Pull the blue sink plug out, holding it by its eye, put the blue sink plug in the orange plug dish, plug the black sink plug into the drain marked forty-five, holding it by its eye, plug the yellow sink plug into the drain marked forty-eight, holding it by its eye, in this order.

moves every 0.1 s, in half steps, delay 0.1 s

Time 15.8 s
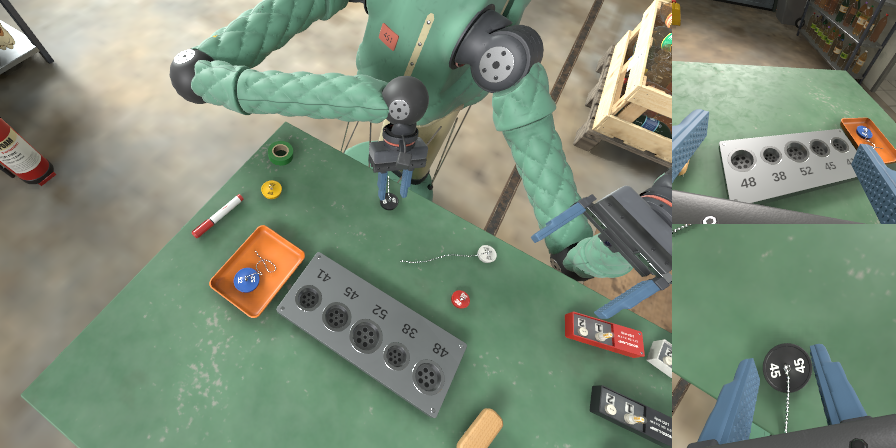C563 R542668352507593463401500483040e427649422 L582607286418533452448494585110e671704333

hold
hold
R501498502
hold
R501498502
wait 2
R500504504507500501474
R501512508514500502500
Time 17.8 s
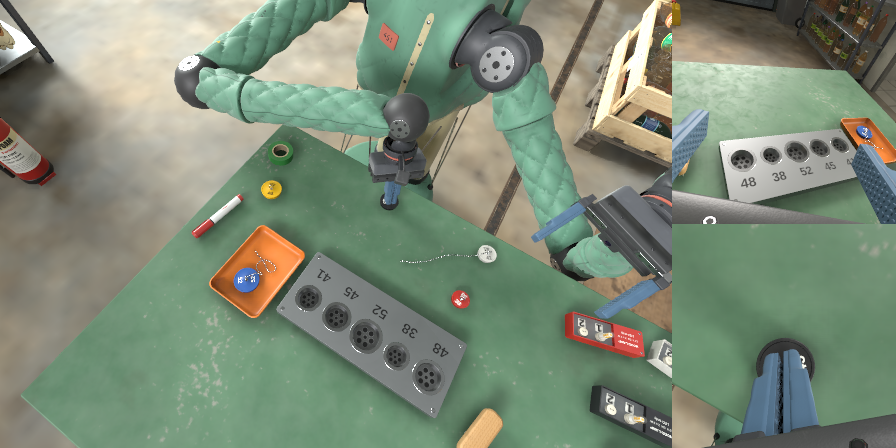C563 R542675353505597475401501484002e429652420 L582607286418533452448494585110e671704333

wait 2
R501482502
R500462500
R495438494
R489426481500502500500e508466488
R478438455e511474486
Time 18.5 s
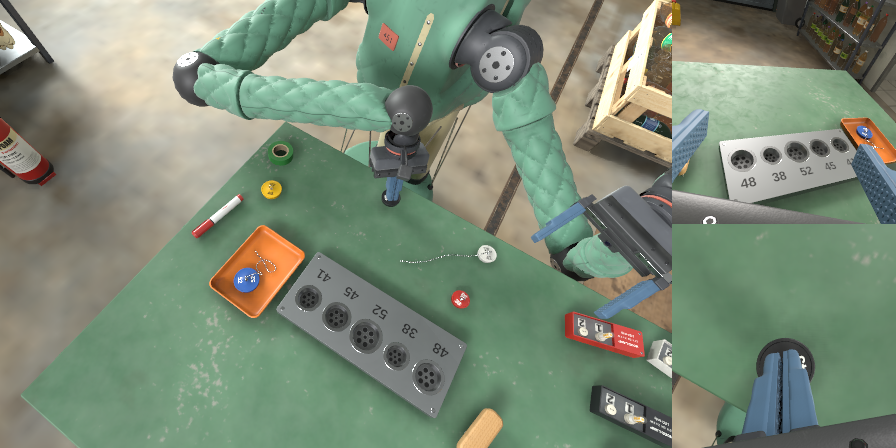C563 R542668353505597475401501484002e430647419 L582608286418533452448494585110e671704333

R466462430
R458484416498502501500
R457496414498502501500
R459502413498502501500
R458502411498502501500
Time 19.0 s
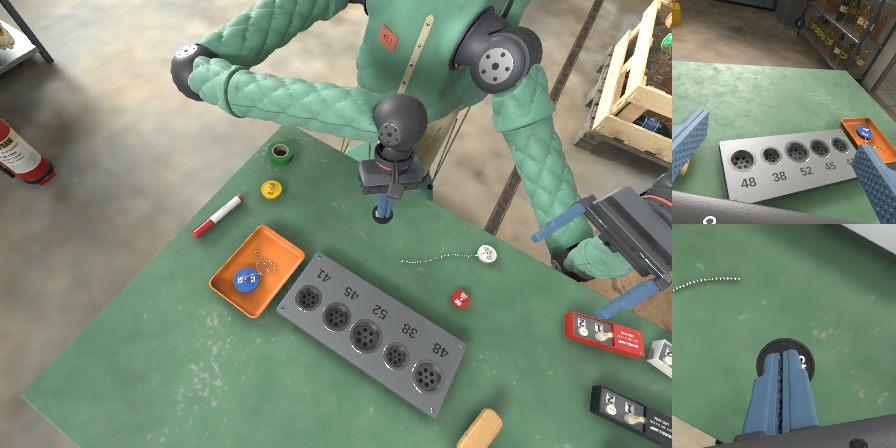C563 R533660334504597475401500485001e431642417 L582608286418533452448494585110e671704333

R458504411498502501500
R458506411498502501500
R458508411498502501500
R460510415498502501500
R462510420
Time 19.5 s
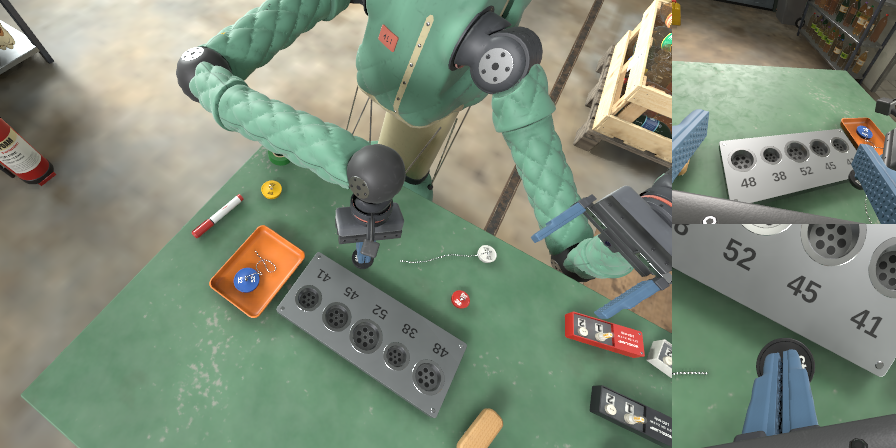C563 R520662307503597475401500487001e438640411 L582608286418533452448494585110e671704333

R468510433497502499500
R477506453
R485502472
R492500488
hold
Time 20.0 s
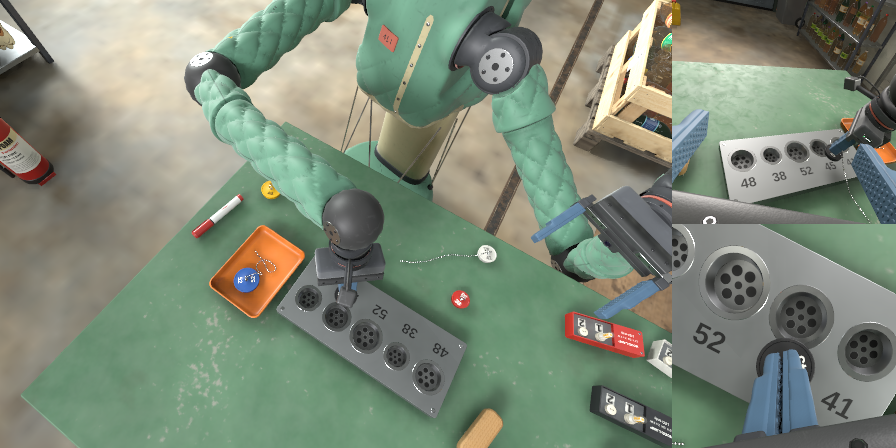C563 R514665293504597475401501488001e441640409 L582608286418533452448494585110e671704333

hold
hold
R494500487
R488502473
R486508469
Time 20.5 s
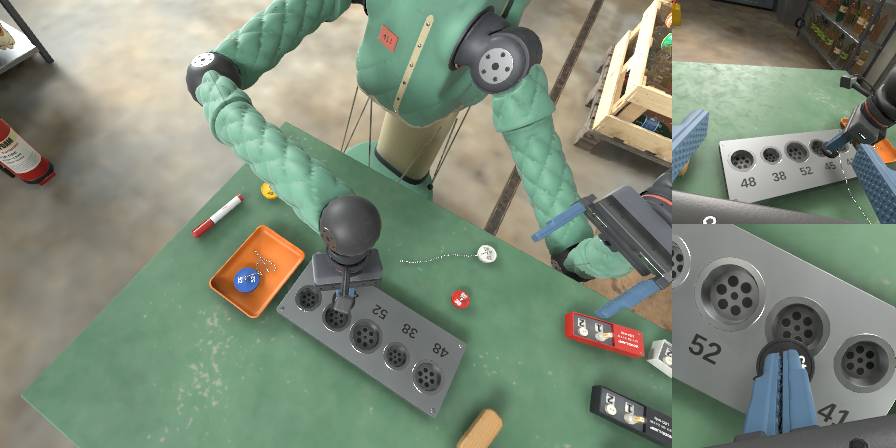C563 R512666289504597475401501488001e443639407 L582607286418533452448494585110e671704333

R486514473499502503500
R489516485
R496516495498500501500e516524491
R498518501e514526492
R501518502
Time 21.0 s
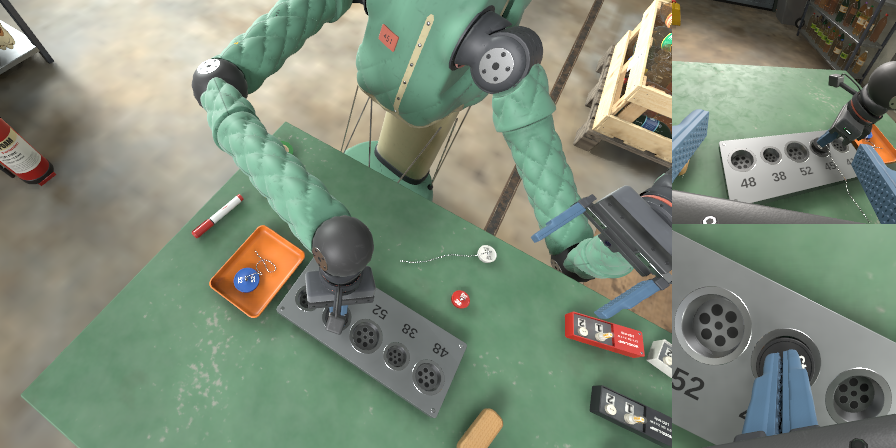C563 R510670285503597474401500489001e445641406 L582607286418533452448494585110e671704333

R502516504
R501514502
hold
R499512503
hold
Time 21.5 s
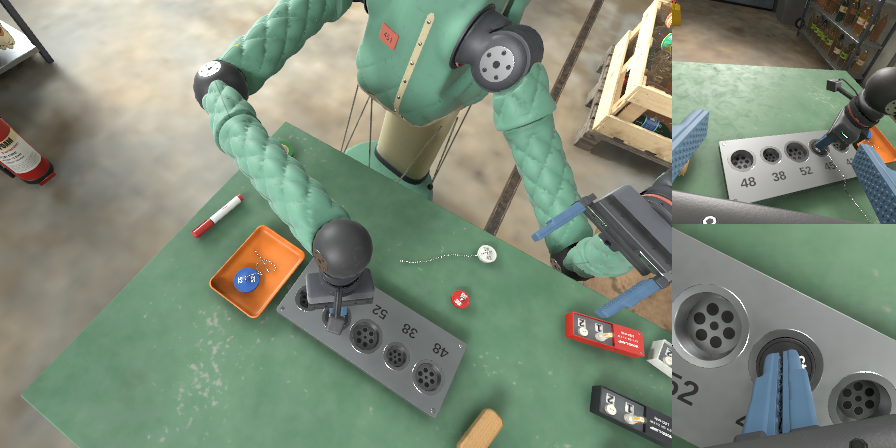C563 R510672285503596474401500489001e445643406 L582607286418533452448494585110e671704333

hold
R501506502
R501500502
R502498504
R502496504
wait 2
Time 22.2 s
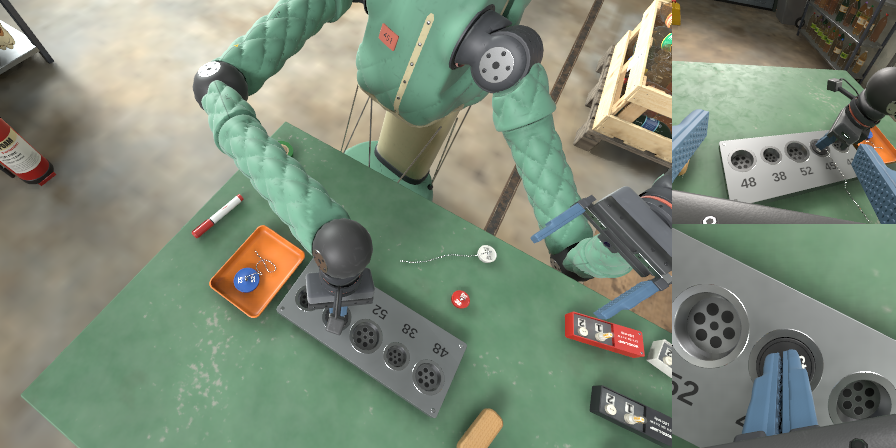C563 R510672285503597474401500489001e445643406 L582608286418533452448494585110e671704333

hold
R502496504500500500514
hold
hold
R499496503
R499492503
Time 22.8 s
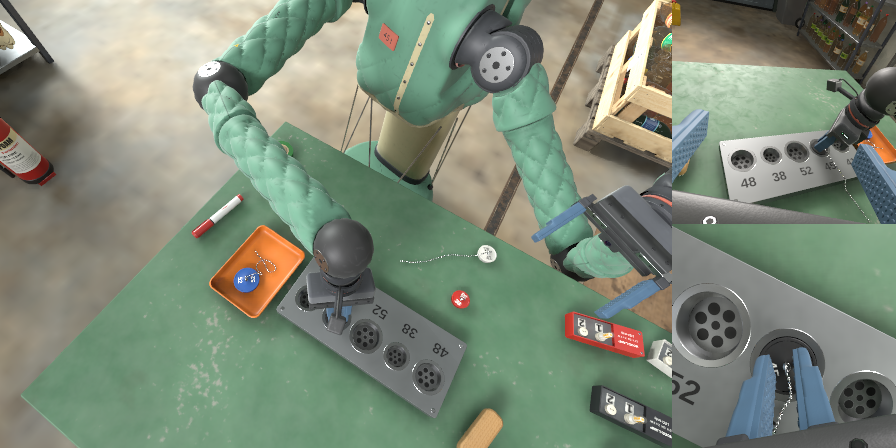C563 R510672285503597474401500489015e445643406 L582607286418533452448494585110e671704333

R499478503
R496458506497500499500
R480438520495500498500
R461428535493500499540
R440442553491500500540
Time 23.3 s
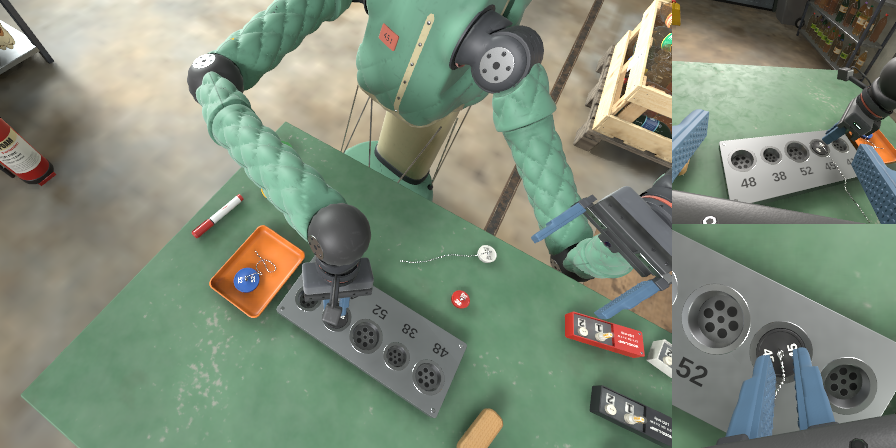C563 R507663288503596472401500489015e442640408 L582608286418533452448494585110e671704333

R428466565493500499540
R418476572493500499540
R420482571493500499540
R422484570493500499540
R421482573493500499533
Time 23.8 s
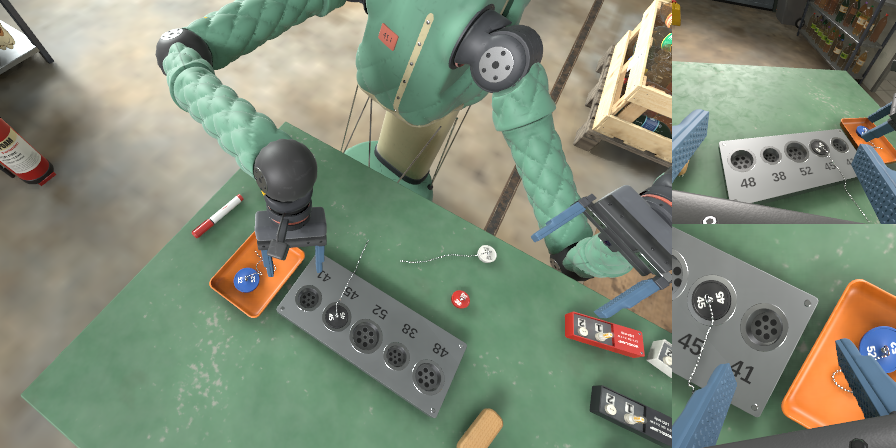C563 R485654307504593464401500489096e419639430 L582607286418533452448494585110e671704333

R423482572493500499500e445520573
R418482572493500499500e448524576 L500496504500500500460
R420482571493500499500 L487496510501502497460
R422482570493500499500 L470494522499504494460
R421484573493500499500 L446492537501508488460
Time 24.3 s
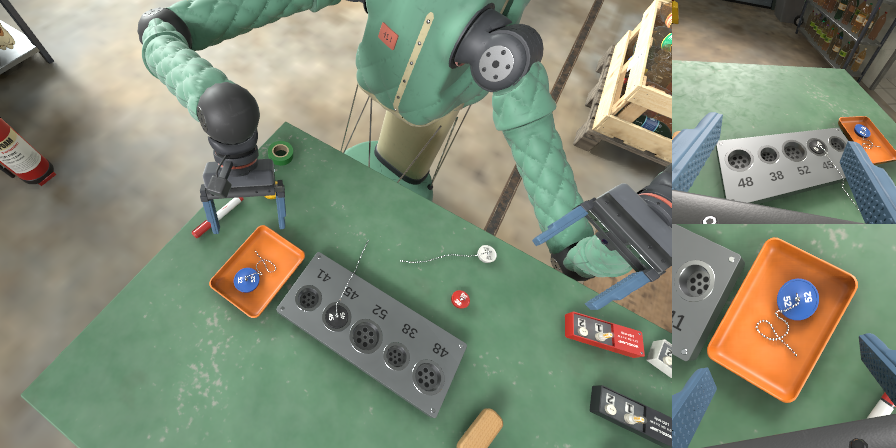C563 R464650326505590457401500489110e403644453 L579607288418534454449495586070e671702332

R419480574493500499500 L428488550502512484470
R418480572493500499500 L417486559503516481500
R422482570493500499500 L414486563503516481500
R430486564493500499500 L420488556502514484500
R437484559494500501500 L429488552502514484500e519394469
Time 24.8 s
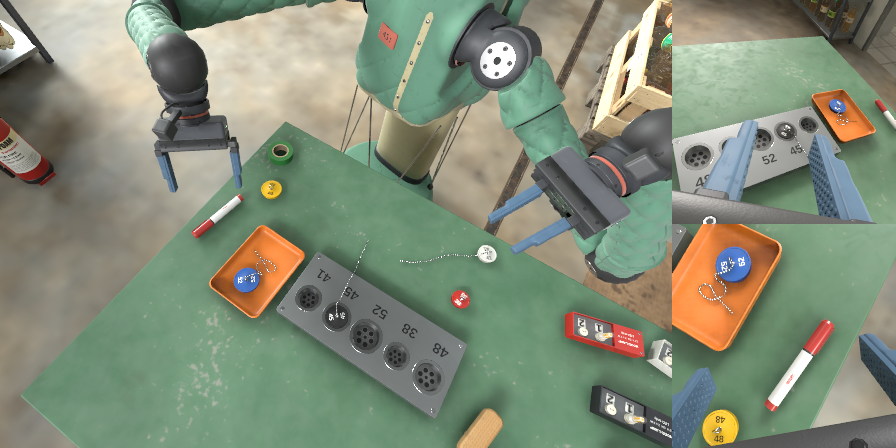C563 R442646344506587450401500489110e393646479 L557605302420548464460501591040e678677323

R443486549496500500500 L439490545502512486500
R456488539497500499500 L452490535502508490500
R466492533497500499500 L462492528501508493500e513424490
R469492529 L468494525501508493500e490456483
R467490530496500500500 L469492525501506493500e448496466
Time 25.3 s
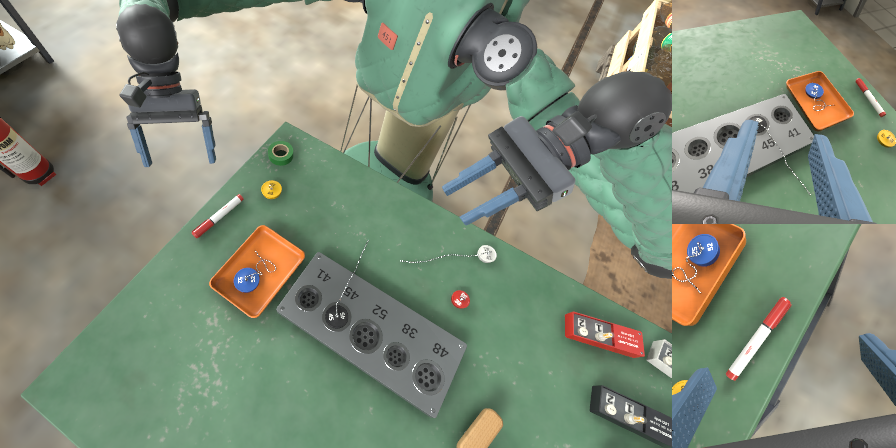C563 R431644354506585448401500489110e390648492 L544604311423557471467503594040e681654318

R461490535 L462492528501508493500e412520454
R451490546496500500500 L454492534500508491500
R439486556493500499500 L448490536502508490500
R432482563493502499500 L458490534500508491500
R426480570493500499500 L470492526499506494500
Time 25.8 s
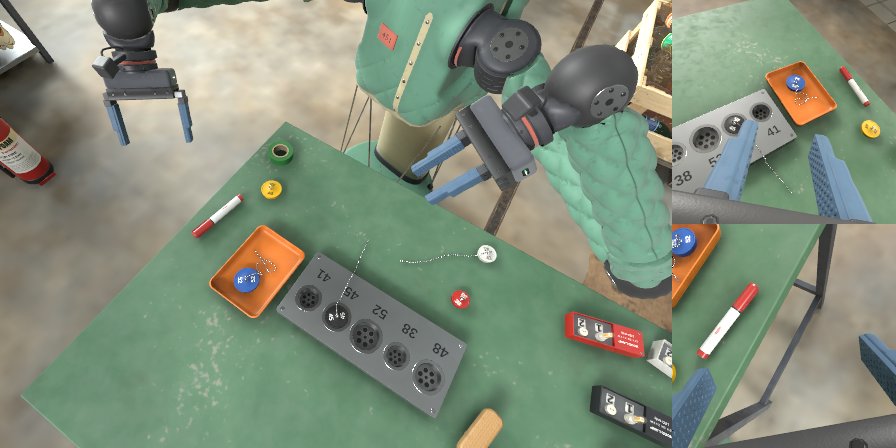C563 R418641365506582444401500489110e389649505 L534603318426563477474504596040e663655309

R427480568493500499500 L487494515
R434484563493500499500 L496496506
R451488546
R467490530496500500500
R481494515
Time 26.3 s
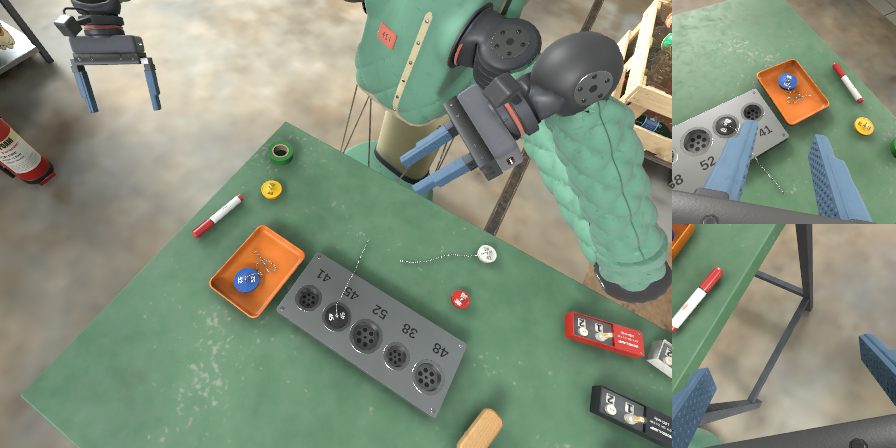C563 R402638380507579439401500489110e389649525 L531602320427565478475505597040e656655306

hold
L501496502
R502498504
R502498504
hold
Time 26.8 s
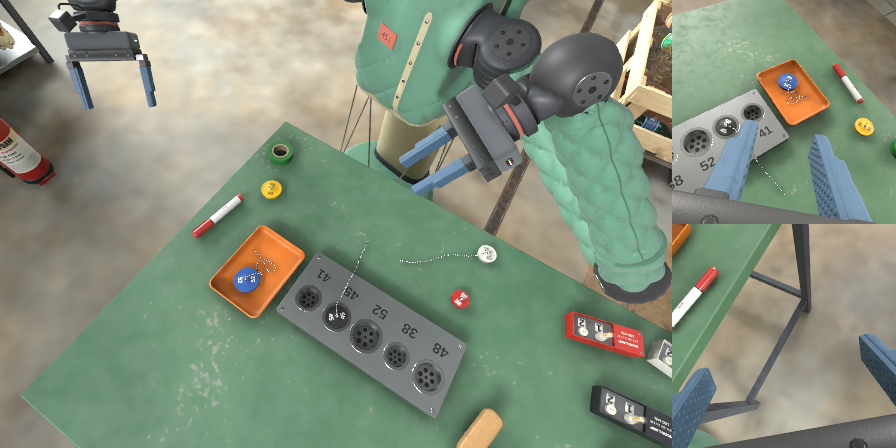C563 R400637381507579438401500489110e389650528 L531602320427565478475505597040e655655306

L502496504
R503498501 L502494505
hold
hold
hold
Le503492501
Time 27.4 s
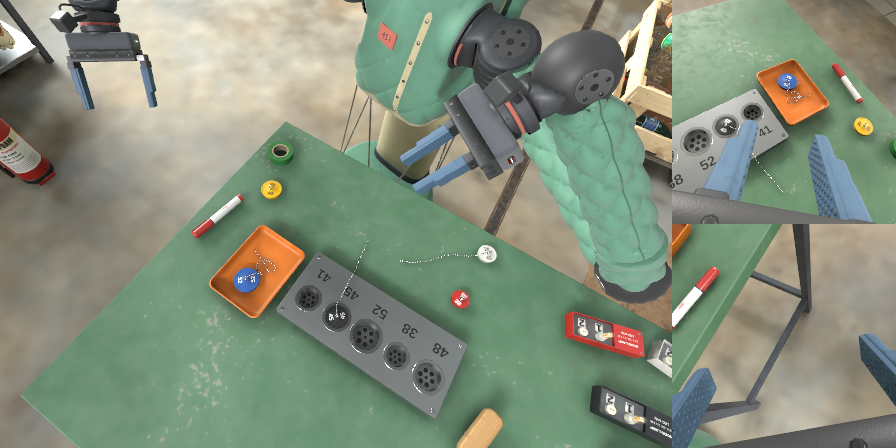C563 R400638381507579439401500489110e389650528 L531602320427565478475505597040e655655306

Le522476505
L502496504500502500500e537464510
Re499496494 Le538460511
L502496504500500500500e531462510
Le526464510
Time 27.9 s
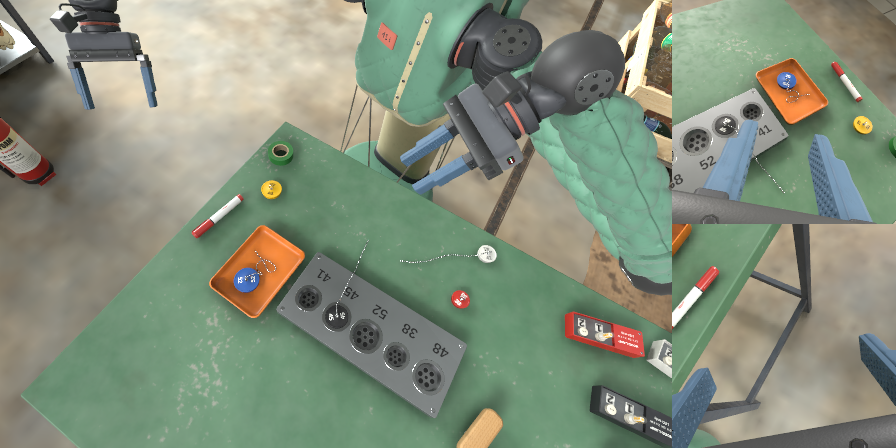C563 R400638381507579439401500489110e389649529 L531602320427565479476505597040e665645309

Le526468510
Le522470510
Le519470509
Le517472508
Le513478505
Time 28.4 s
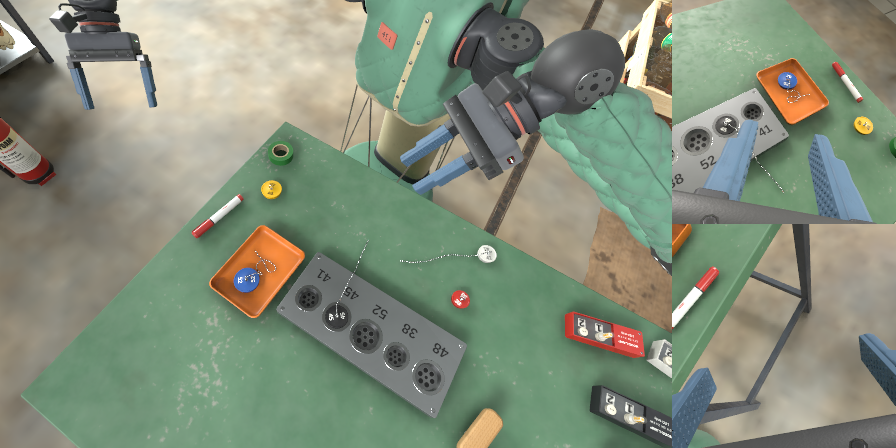C563 R400638381507579439401500489110e389649528 L531602320427565478476505597040e672637312

Re499500494 Le511478506
Le510478507
Le507480506
Le507480506
Le506484504
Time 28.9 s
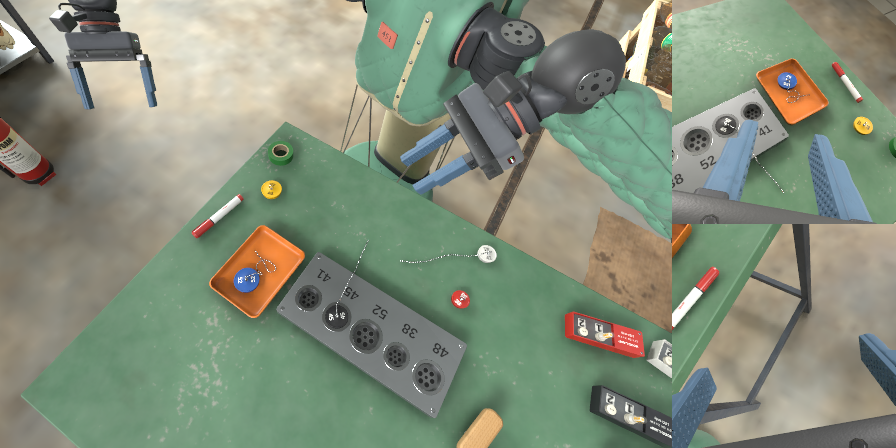C563 R400637381507579439401500489110e389648529 L531602320427565479476505597040e678630315

Le503486503
Le503484503
Le503486503
Le501486502
Le501486502
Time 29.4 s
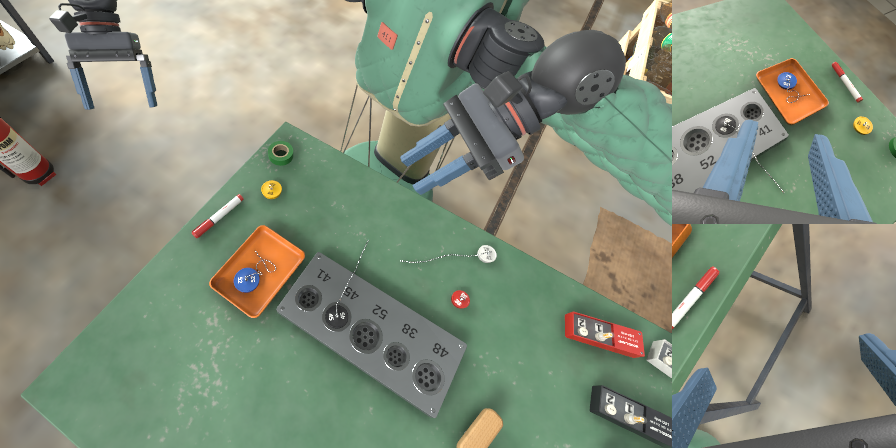C563 R400638381507579439401500489110e389648529 L531602320427565479476505597040e681625317

hold
hold
hold
hold
L489508509501502497500
L476522520501504493500
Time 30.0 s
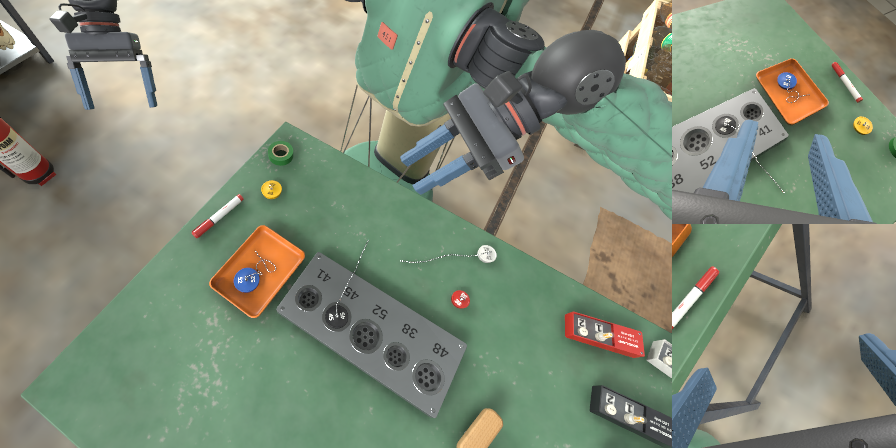C563 R400638381507579439401500489110e389648529 L531602320427565479476504597040e681623317

L457540530501508488500e452492471
L444552541501512487500
L434560549502512484500
L432564550503512483500
L431568551503514483500
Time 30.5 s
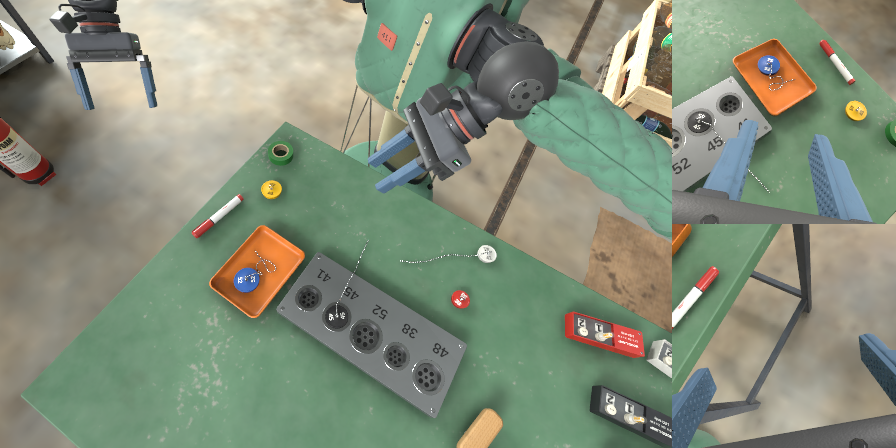C563 R400638381507579439401500489110e389649528 L517616330434574486485505599040e664621308

L433568550502514484500
L433564550502514484500e401498465
L431568551503514483500
L433566550503512483500
L434566549502512484500
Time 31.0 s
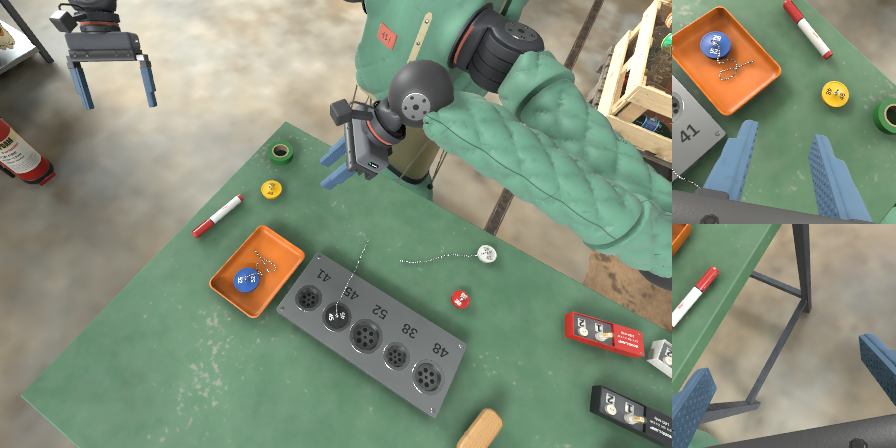C563 R400637381507579439401500489110e389648529 L500633341444583495498504600040e644621301

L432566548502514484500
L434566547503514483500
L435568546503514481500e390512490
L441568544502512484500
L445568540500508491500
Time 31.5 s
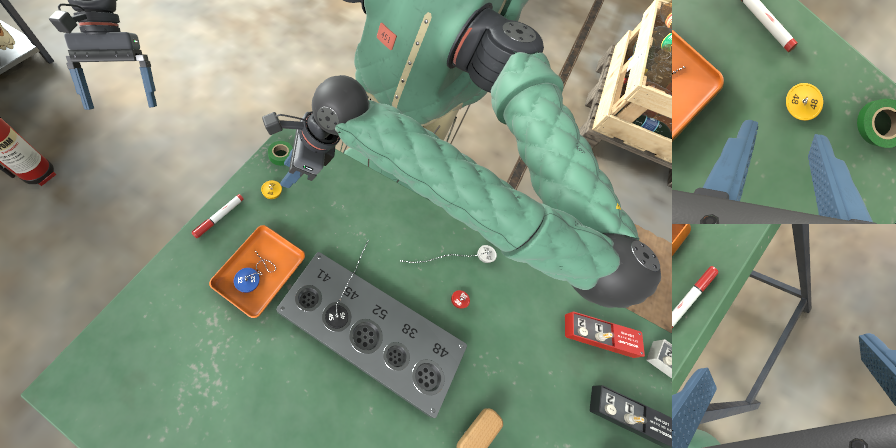C563 R400638381507579439401500489110e389649529 L481652354459591504511501599040e615624297

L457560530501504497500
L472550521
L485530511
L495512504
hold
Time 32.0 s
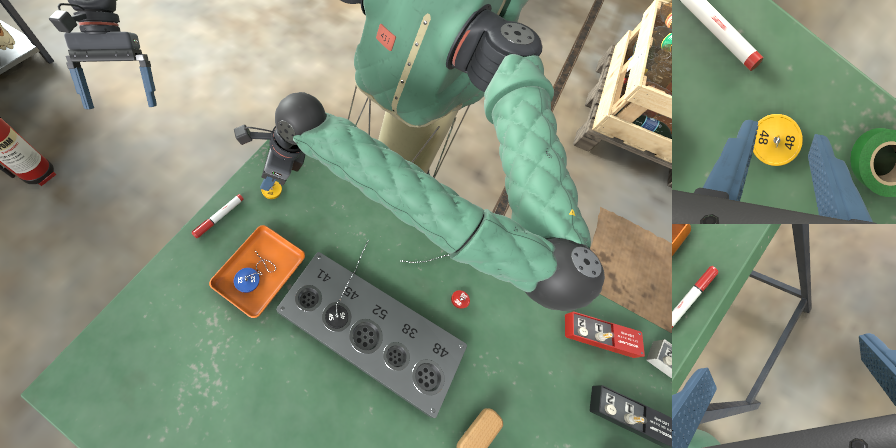C563 R400638381507579438401500489110e389649529 L470668361463593506515500599040e599630297

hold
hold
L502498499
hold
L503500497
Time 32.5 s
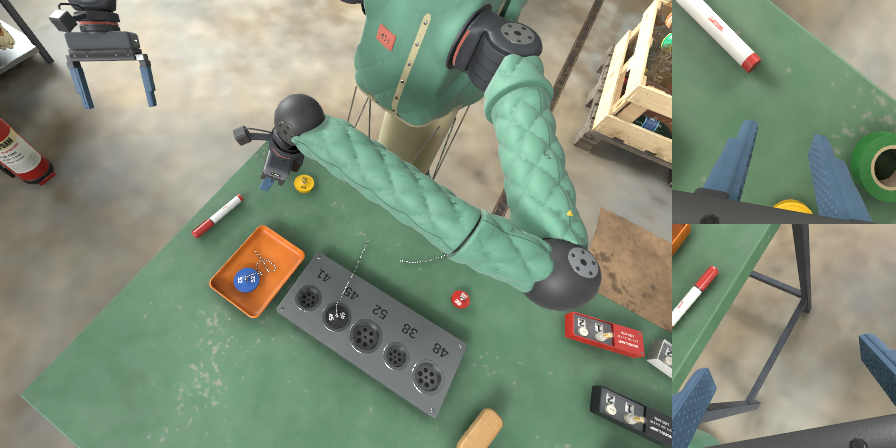C563 R400638381507579438401500489110e389649529 L470668361463593506515500599040e599630297

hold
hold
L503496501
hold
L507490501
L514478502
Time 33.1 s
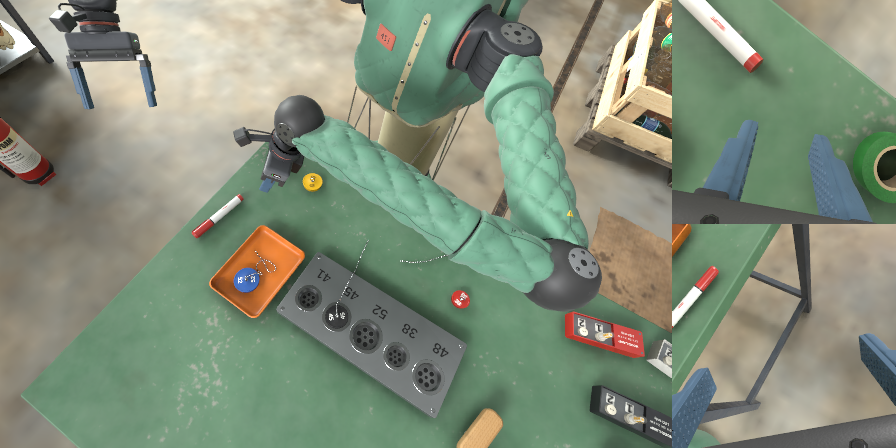C563 R400638381507579438401500489110e389649529 L470669361463593506515500599040e599631296

L536474508
L567486518
L587500523e563500498
R504496500e500504491 L590510521
Re500510485 L574512517500500500500
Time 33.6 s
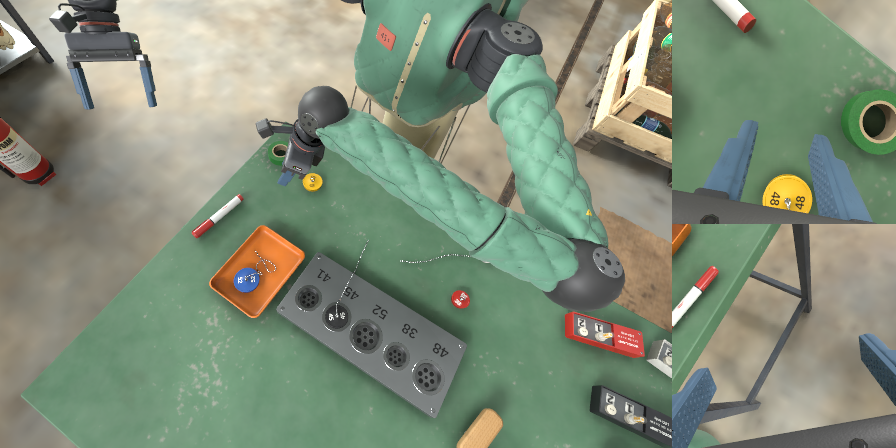C563 R400638381507579438401500489110e389648529 L483665364463593506515500599040e610629296

L551516512
L525504506
L511504504
R501496502
hold
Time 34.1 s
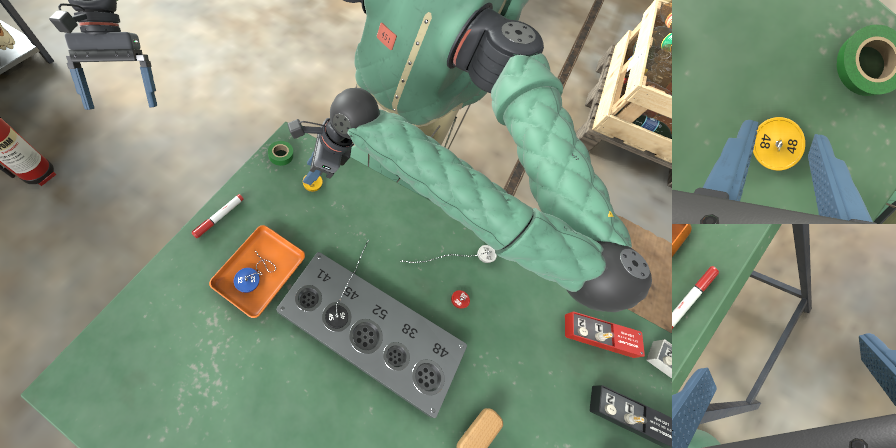C563 R400638381507579439401500489110e389649528 L494669367463593506515500599040e620631296

hold
L503496501
R503498501
L502496504
hold
R503496501
hold
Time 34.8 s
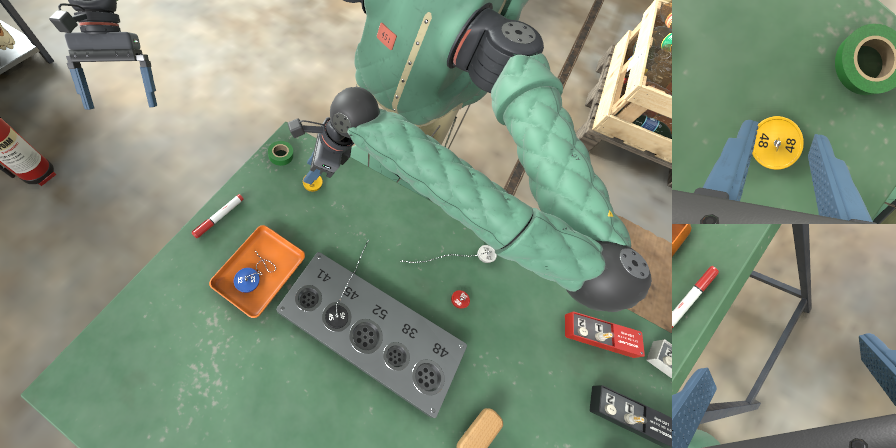C563 R400638381507579438401500489110e389649529 L494668367463593506515500599040e619631296

hold
L504504500499498494474
L506512499498494486500
L506516499497494484500e469492499
L505518498498496486500
L504520498499498492500
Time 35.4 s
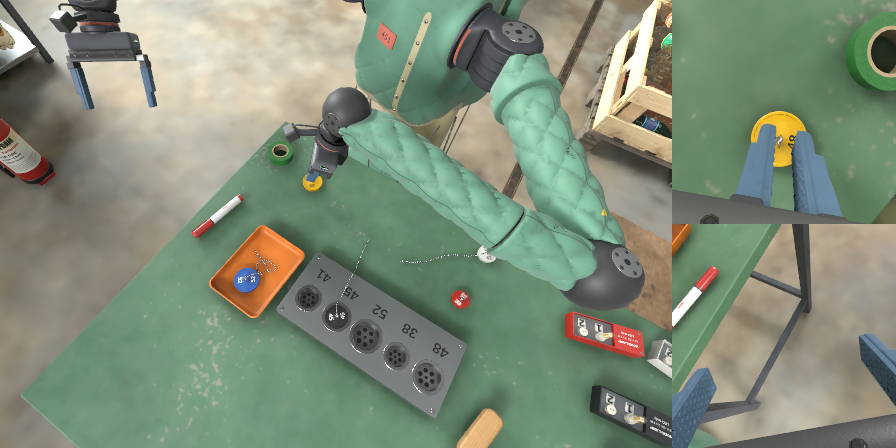C563 R400638381507579438401500489110e389649528 L495671367472596503511500599014e615629296

L504520500
L503510501
hold
L503498501
L503498501500500500486
hold
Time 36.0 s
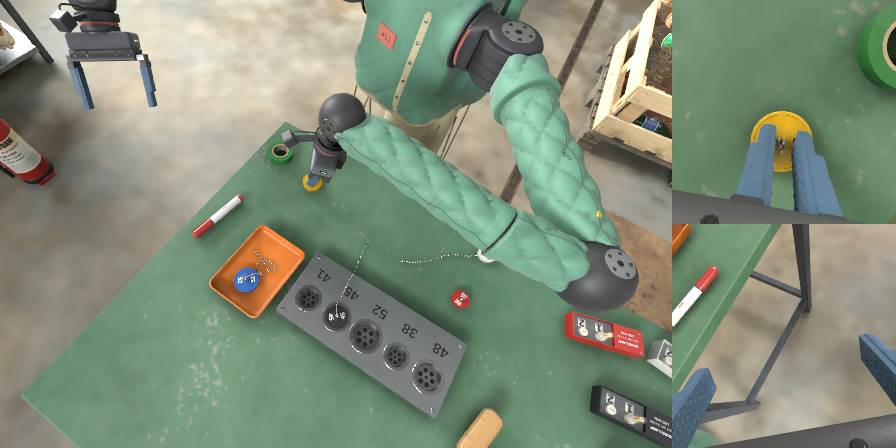C563 R400638381507579438401500489110e389649529 L495675367474597503511500599014e614631296

hold
hold
hold
hold
L503480501500498500500
L504458498500494500500
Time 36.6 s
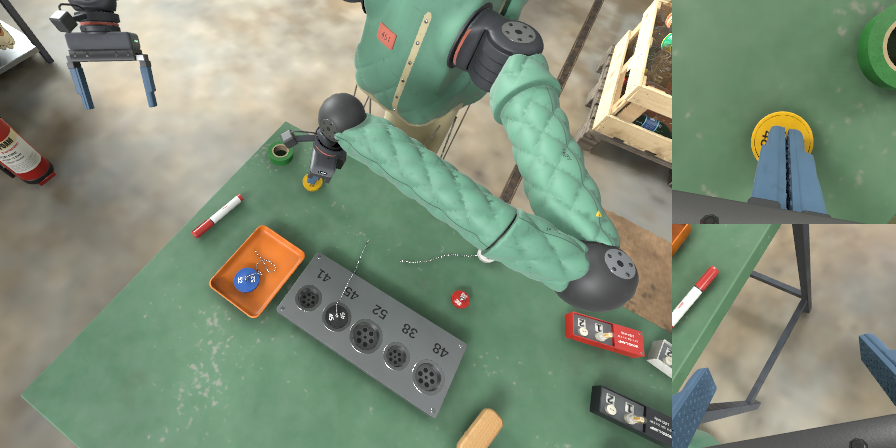C563 R400638381507579438401500489110e389649529 L495675367474597503511500599001e614630296

L508436488500488500500
L517424470500484500500e525468502
L533438441500480500500e557474505
L547466418500478500500e580494508
L552488406500478500500e590510510
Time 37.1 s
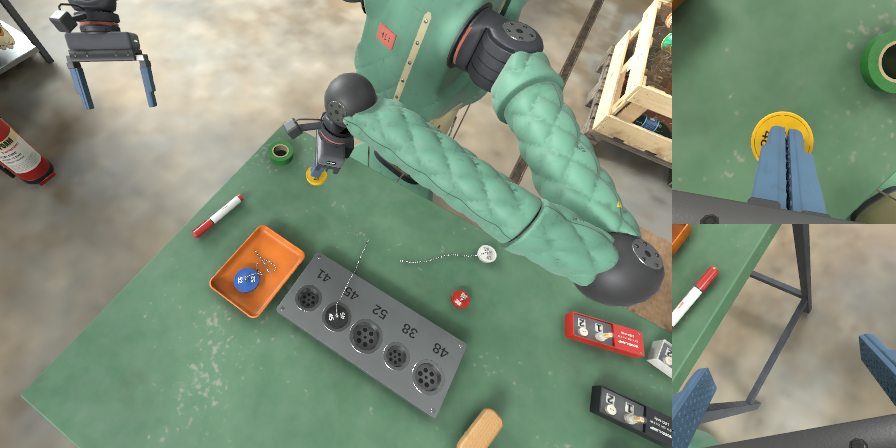C563 R400638381507578438401500489110e389649529 L500660358474597499497500600001e626623297

L553498402500478500500e589514513
L552502405500478500500
L552500405498478501500
L552502405497478499500
L553502404499478498500
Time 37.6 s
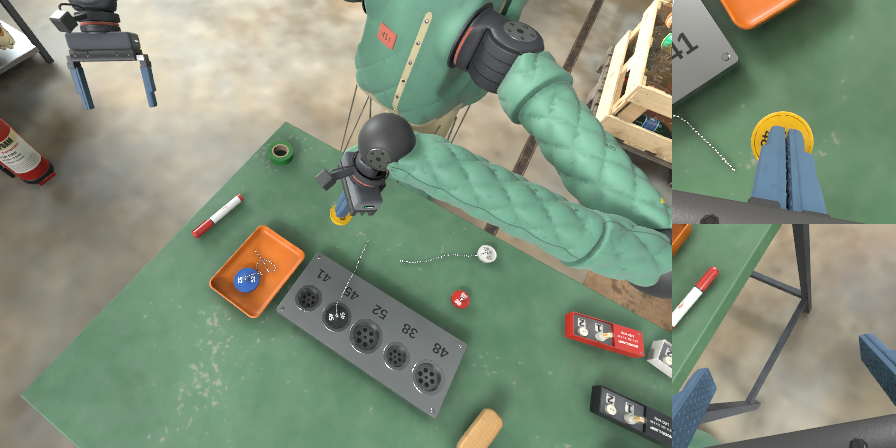C563 R400638381507579438401500489110e389649529 L512660334474596495478500598001e645626301

L553500404500478500500e560504521
L553500402500478500500
L550500405498480501500
L552502405497478499500
L552500406499478498500
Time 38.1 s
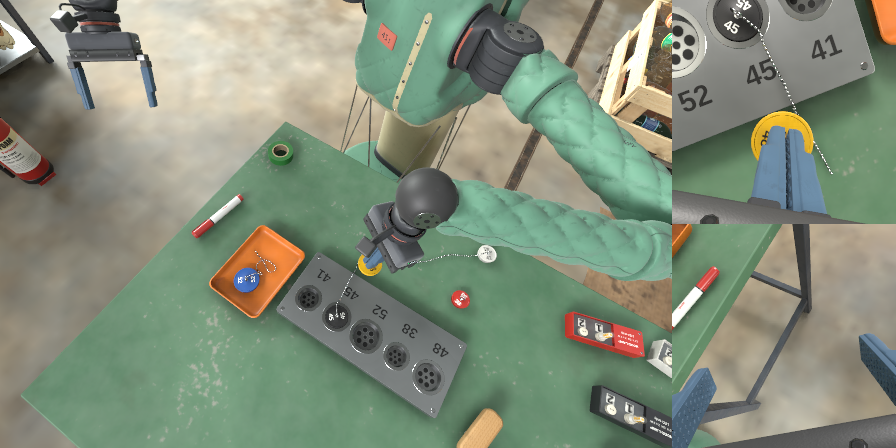C563 R400637381507579439401500489110e389649528 L528661304476597489457500590001e666629309

L552500406500478500500
L551504407498478501500
L551508407498478501500e520504511
L546508416498480501500e512498508
L539506430499484498500
